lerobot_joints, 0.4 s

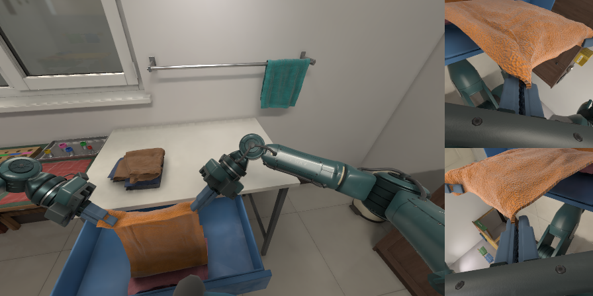R joints 60 34 -69 99 -69 67 44, 392 10 945, -31 74 -60, -2 -64 -77, 3. L joints 80 67 -97 97 139 -73 10, 386 220 937, -29 -74 -61, 4 -65 76, 3. Torso joints 395. Base. Camera 115 -14 1337, 79 -12 -60, -15 -99 0
{"right_j1.pos": 60.1, "right_j2.pos": 34.4, "right_j3.pos": -68.7, "right_j4.pos": 99.0, "right_j5.pos": -68.9, "right_j6.pos": 66.8, "right_j7.pos": 44.1, "right_grip.pos": 3, "left_j1.pos": 80.4, "left_j2.pos": 66.8, "left_j3.pos": -96.8, "left_j4.pos": 97.0, "left_j5.pos": 138.6, "left_j6.pos": -73.2, "left_j7.pos": 9.6, "left_grip.pos": 3, "t1.pos": 394.9, "forward.pos": 0.0, "left.pos": 0.0, "turn_left.pos": 0.0}

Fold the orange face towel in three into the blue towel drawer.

{"right_j1.pos": 59.3, "right_j2.pos": 30.6, "right_j3.pos": -69.0, "right_j4.pos": 88.8, "right_j5.pos": -68.6, "right_j6.pos": 68.6, "right_j7.pos": 36.8, "right_grip.pos": 0, "left_j1.pos": 77.2, "left_j2.pos": 60.8, "left_j3.pos": -96.2, "left_j4.pos": 87.3, "left_j5.pos": 138.8, "left_j6.pos": -73.8, "left_j7.pos": 5.0, "left_grip.pos": 0, "t1.pos": 394.9, "forward.pos": 0.0, "left.pos": -0.2, "turn_left.pos": 0.0}
